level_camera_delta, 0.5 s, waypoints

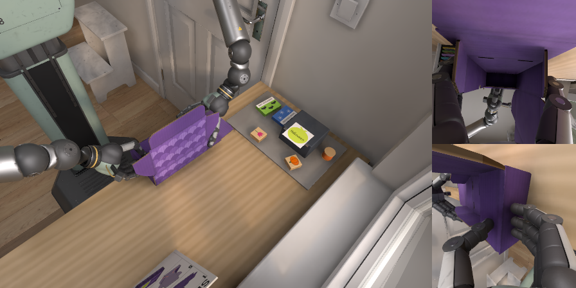R -203 768 449, 61 71 36, -44 68 -59, 26, tips 0 -25 143, 23 19 146, 0 19 146, -23 18 146. L -29 787 591, -59 60 -54, 67 0 -74, 126, tips 0 76 145, 23 -74 146, 0 -74 146, -23 -75 146. Base. Camera 1608, 4 83 56, 100 -5 0

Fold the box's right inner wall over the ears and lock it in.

R507516508466510538485t500504500i500497499m500499499r500499499 L499500500500500500499t500496501i500500500m500501500r500500500 B500500500
